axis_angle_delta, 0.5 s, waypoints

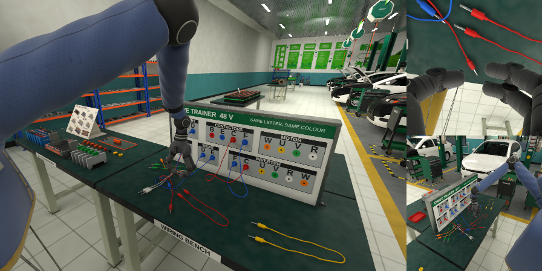R 709 18 152, -15 -9 -98, 53 -85 0, 24, tips 0 -24 158, 15 23 160, -15 23 160. Base. Camera 371 -688 642, 53 78 -34, 83 -56 1

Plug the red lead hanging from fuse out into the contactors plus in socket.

position: -5.3 -2.1 -7.9; rotation: -0.02 0.01 1.00 38.4; gripper: 2.5; thumb: 0.0 0.0 0.0; index: 0.0 0.0 0.0; middle: 0.0 -0.1 0.0
base: 0.0 0.0 0.0
